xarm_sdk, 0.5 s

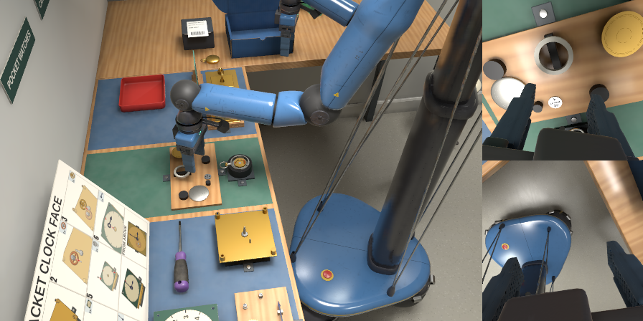R 359 -278 982, 0 0 -100, 0 -100 0, 94. L 518 253 917, 0 0 -100, -6 -100 0, 58. Base. Camera 171 1031 1798, 18 -66 -73, -97 -25 -1
right.set_servo_cartesian([358.9, -277.8, 981.8, 180.0, 0.0, 0.0])
right.set_gripper_position(850)
left.set_servo_cartesian([517.7, 253.1, 917.0, 179.8, 0.2, -3.3])
left.set_gripper_position(526)
base.move(0.0, 0.0, 0.0)

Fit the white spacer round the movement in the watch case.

right.set_servo_cartesian([358.3, -278.0, 981.8, 180.0, 0.0, 0.0])
left.set_servo_cartesian([554.9, 267.9, 905.3, 180.0, -0.2, -3.2])
base.move(0.0, -0.1, 0.0)
